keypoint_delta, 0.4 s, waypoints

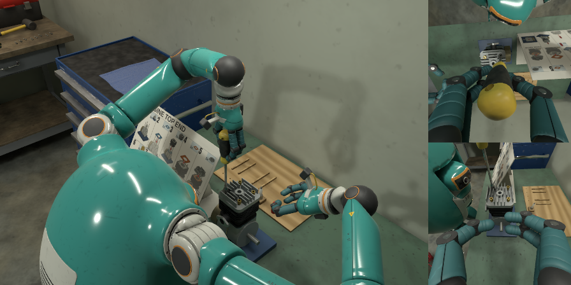R 172 730 728, -59 56 58, 71 1 70, 16, tips 0 -17 129, 12 16 130, -12 16 131. L 39 646 829, 1 100 1, -56 0 83, 16, tips 0 18 145, 12 -20 147, -12 -10 144. Base. Camera 1017, 0 60 80, 100 0 0

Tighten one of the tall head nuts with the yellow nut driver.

R500500500497500496503500503t500499500i500500500m500500500 L499500497485500495514500509t500502500i500496500m500497500 B501501500
